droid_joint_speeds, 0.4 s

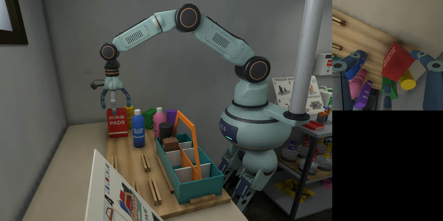R joints 12 45 67 1 62 84, 608 -133 180, 0 0 -100, -12 -99 0, 116, tips 0 -66 147, 57 33 146, -57 33 146. Torso joints 303. Base. Camera 616 726 455, -27 -90 -33, -96 29 0

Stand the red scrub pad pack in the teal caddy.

[0.00, 0.08, 0.06, 0.00, -0.14, 0.00, 0.18, 0.000, 0.000, 0.000, 0.000, 0.000, 0.000, 0.000, 0.000, 0.000, 0.000, 0.000, 0.000, 0.000]
